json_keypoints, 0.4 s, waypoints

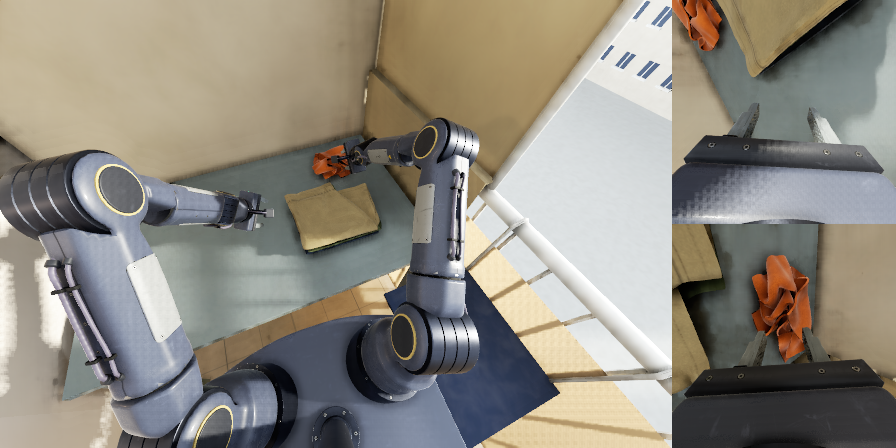R 739 -292 895, 71 6 -71, 70 6 71, 52. L 581 62 894, 49 -29 -82, -70 42 -57, 70. Base. Camera 42 -23 1541, 54 -17 -83, -31 -95 0
{"right": {"points": [654.3, -298.3, 979.7, 713.8, -293.7, 869.6, 764.2, -289.6, 920.4]}, "left": {"points": [521.9, 97.2, 992.5, 549.3, 81.0, 868.4, 612.4, 42.8, 920.0]}, "base": [0.0, 0.0, 0.000]}

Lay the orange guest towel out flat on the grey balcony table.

{"right": {"points": [662.4, -320.9, 959.3, 731.5, -309.0, 856.0, 774.9, -301.7, 908.8]}, "left": {"points": [522.0, 97.1, 992.9, 549.4, 81.0, 868.8, 612.5, 42.7, 920.4]}}
